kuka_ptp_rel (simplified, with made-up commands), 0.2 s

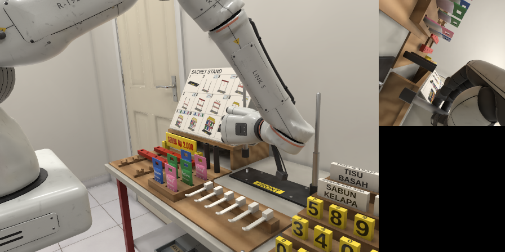R joints 18 57 90 -63 -100 -21, 737 78 150, 81 56 -17, -56 83 0, 9, tips 22 50 176, 34 81 177, 8 81 177, -14 61 80, -31 59 72. Torso joints 565. Base. Camera 89 -515 376, 57 79 -22, 80 -60 -7

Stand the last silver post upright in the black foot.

PTP_REL {A1 0.16, A2 2.36, A3 -2.01, A4 -0.05, A5 -0.09, A6 -0.33}
GRIP(0.0)
